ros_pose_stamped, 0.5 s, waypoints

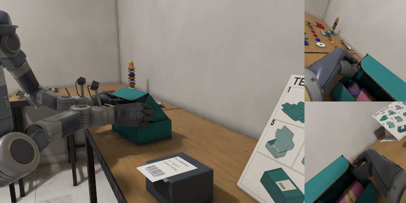R 558 -69 880, 79 56 -26, 61 -76 22, 0, tips 18 39 123, 22 54 125, 5 51 125, -12 48 120, -28 50 110. L 517 146 882, 94 -23 -26, -29 -93 -22, 0, tips 20 -40 124, 22 -56 127, 4 -52 126, -12 -47 120, -28 -49 109. Base. Camera 271 -930 1095, 33 92 -20, 94 -34 -3
right_pose: {position: {x: 0.5583, y: -0.0695, z: 0.8804}, orientation: {x: -0.723, y: -0.324, z: -0.599, w: 0.116}}
right_gripper: {position: 0.0000}
right_thumb: {thumb_x: 0.0184, thumb_y: 0.0391, thumb_z: 0.1232}
right_index: {index_x: 0.0217, index_y: 0.0544, index_z: 0.1252}
right_middle: {middle_x: 0.0049, middle_y: 0.0514, middle_z: 0.1248}
right_ring: {ring_x: -0.0116, ring_y: 0.0479, ring_z: 0.1196}
right_little: {little_x: -0.0281, little_y: 0.0503, little_z: 0.1096}
left_pose: {position: {x: 0.5167, y: 0.1460, z: 0.8816}, orientation: {x: 0.772, y: -0.184, z: 0.609, w: 0.004}}
left_gripper: {position: 0.0000}
left_thumb: {thumb_x: 0.0203, thumb_y: -0.0400, thumb_z: 0.1236}
left_index: {index_x: 0.0225, index_y: -0.0564, index_z: 0.1273}
left_middle: {middle_x: 0.0039, middle_y: -0.0520, middle_z: 0.1256}
left_ring: {ring_x: -0.0116, ring_y: -0.0470, ring_z: 0.1196}
left_little: {little_x: -0.0277, little_y: -0.0489, little_z: 0.1087}
base: {forward: 0.0000, left: 0.0000, turn_left: 0.000}

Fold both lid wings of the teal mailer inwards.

right_pose: {position: {x: 0.5582, y: -0.0690, z: 0.8803}, orientation: {x: -0.724, y: -0.325, z: -0.598, w: 0.115}}
right_thumb: {thumb_x: 0.0136, thumb_y: 0.0611, thumb_z: 0.1132}
right_index: {index_x: 0.0198, index_y: 0.0410, index_z: 0.1204}
right_middle: {middle_x: 0.0049, middle_y: 0.0455, middle_z: 0.1224}
right_ring: {ring_x: -0.0116, ring_y: 0.0481, ring_z: 0.1197}
right_little: {little_x: -0.0280, little_y: 0.0507, little_z: 0.1096}
left_pose: {position: {x: 0.5178, y: 0.1448, z: 0.8748}, orientation: {x: 0.776, y: -0.192, z: 0.601, w: 0.011}}
left_thumb: {thumb_x: 0.0142, thumb_y: -0.0661, thumb_z: 0.1116}
left_index: {index_x: 0.0194, index_y: -0.0323, index_z: 0.1163}
left_middle: {middle_x: 0.0046, middle_y: -0.0449, middle_z: 0.1224}
left_ring: {ring_x: -0.0122, ring_y: -0.0478, ring_z: 0.1197}
left_little: {little_x: -0.0276, little_y: -0.0488, little_z: 0.1087}
